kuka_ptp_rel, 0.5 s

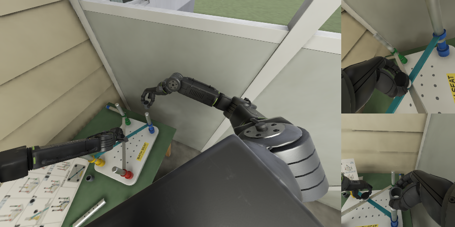R joints 34 45 -41 104 73 -52 31, 518 -110 364, -18 59 -78, 96 29 0, 27, tips 13 17 104, 20 55 106, 5 57 105, -8 36 47, -18 35 43. L joints 78 29 -126 99 20 -48 101, 495 91 193, 0 0 -100, -98 22 0, 33, tips 13 -16 105, 20 -62 105, 5 -61 105, -8 -34 52, -17 -33 47. Torso joints 834. Base. Camera 116 -36 833, 49 -28 -82, -49 -87 0

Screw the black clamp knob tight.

R: PTP_REL {A1 -0.08, A2 -0.03, A3 -0.02, A4 -0.08, A5 -0.01, A6 0.09, A7 -0.10}
R: GRIP(11.6)
L: PTP_REL {A1 7.26, A2 -10.01, A3 -15.54, A4 -21.07, A5 -11.18, A6 56.52, A7 -22.99}
L: GRIP(18.4)
L: SET_ring({ring_x 0.2, ring_y 0.2, ring_z -2.4})
L: SET_little({little_x -0.9, little_y -0.6, little_z -2.5})
SET_torso({t1 0.9})
